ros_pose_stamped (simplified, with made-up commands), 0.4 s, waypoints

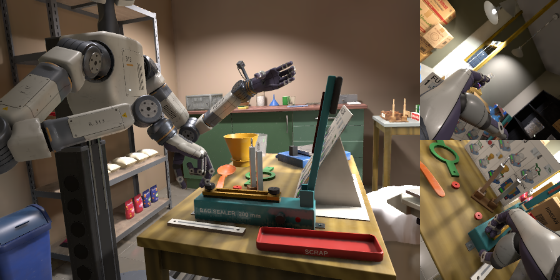R 383 -264 89, 0 1 -100, 95 32 1, 34, tips 15 21 124, 23 72 125, 8 68 124, -10 40 66, -22 39 60. L 605 53 381, 11 -99 13, -96 -14 -22, 96, tips 15 12 123, 21 -106 124, 4 -106 125, -13 -107 122, -28 -104 102. Base. Camera 572 -985 317, -19 97 -16, 98 18 -6
right_pose: {position: {x: 0.3825, y: -0.2644, z: 0.0889}, orientation: {x: -0.584, y: -0.812, z: -0.004, w: 0.001}}
right_gripper: {position: 0.0339}
right_thumb: {thumb_x: 0.0153, thumb_y: 0.0212, thumb_z: 0.1241}
right_index: {index_x: 0.0235, index_y: 0.0723, index_z: 0.1252}
right_middle: {middle_x: 0.0076, middle_y: 0.0679, middle_z: 0.1243}
right_ring: {ring_x: -0.0096, ring_y: 0.0400, ring_z: 0.0658}
right_little: {little_x: -0.0215, little_y: 0.0389, little_z: 0.0596}
left_pose: {position: {x: 0.6053, y: 0.0527, z: 0.3808}, orientation: {x: 0.441, y: -0.493, z: 0.613, w: 0.432}}
left_gripper: {position: 0.0960}
left_thumb: {thumb_x: 0.0150, thumb_y: 0.0120, thumb_z: 0.1231}
left_index: {index_x: 0.0211, index_y: -0.1056, index_z: 0.1242}
left_middle: {middle_x: 0.0040, middle_y: -0.1062, middle_z: 0.1253}
left_ring: {ring_x: -0.0126, ring_y: -0.1069, ring_z: 0.1215}
left_little: {little_x: -0.0281, little_y: -0.1044, little_z: 0.1022}
base: {forward: 0.0000, left: 0.0000, turn_left: 0.000}

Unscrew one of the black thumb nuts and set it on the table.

right_pose: {position: {x: 0.4045, y: -0.2953, z: 0.0862}, orientation: {x: -0.586, y: -0.810, z: -0.001, w: 0.001}}
right_gripper: {position: 0.0342}
right_thumb: {thumb_x: 0.0152, thumb_y: 0.0214, thumb_z: 0.1241}
right_index: {index_x: 0.0235, index_y: 0.0729, index_z: 0.1252}
right_middle: {middle_x: 0.0058, middle_y: 0.0706, middle_z: 0.1250}
right_ring: {ring_x: -0.0096, ring_y: 0.0400, ring_z: 0.0656}
right_little: {little_x: -0.0207, little_y: 0.0395, little_z: 0.0581}
left_pose: {position: {x: 0.6070, y: 0.0507, z: 0.3798}, orientation: {x: 0.442, y: -0.494, z: 0.612, w: 0.432}}
base: {forward: 0.0000, left: -0.0002, turn_left: 0.000}
